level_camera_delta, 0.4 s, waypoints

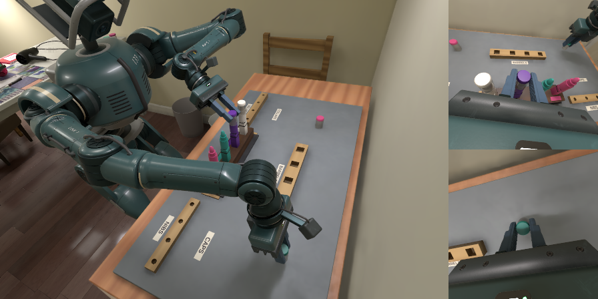R 64 539 258, 22 97 -11, -44 0 -90, 25. L -24 433 619, 65 53 -54, -64 1 -77, 25. Base. Camera 604, -7 67 74, 99 11 0

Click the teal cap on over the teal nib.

R479471554500501501489 L499508500501500501513 B500500500
